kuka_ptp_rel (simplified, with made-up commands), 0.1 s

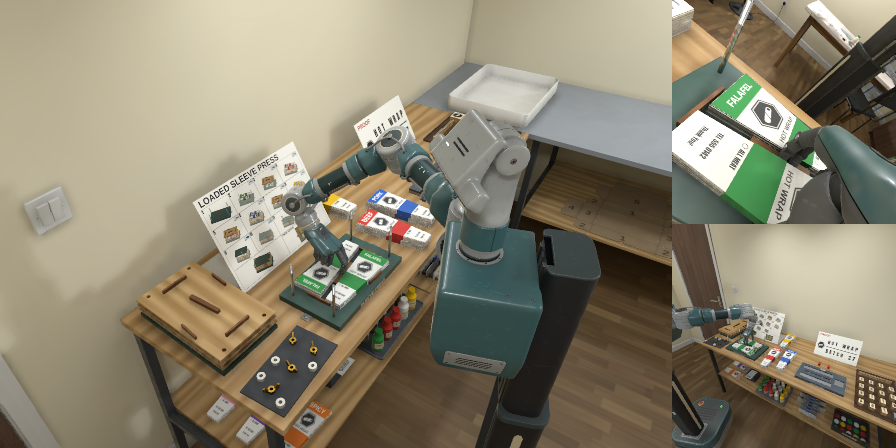R joints 92 58 -124 77 -60 89 30, 422 -369 46, 0 1 -100, -94 34 0, 68, tips 15 5 124, 24 87 126, 6 89 125, -10 43 56, -22 42 51. Torso joints 714. Base. Camera 128 706 1062, 20 -77 -61, -97 -24 0

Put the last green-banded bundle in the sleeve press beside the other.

PTP_REL {A1 0.28, A2 0.07, A3 0.05, A4 0.09, A5 0.02, A6 0.29, A7 0.10}
GRIP(70.7)
SET_thumb({thumb_x 0.0, thumb_y -0.9, thumb_z -0.1})
SET_index({index_x 0.0, index_y 0.9, index_z -0.3})
SET_middle({middle_x -0.2, middle_y 1.0, middle_z 0.0})
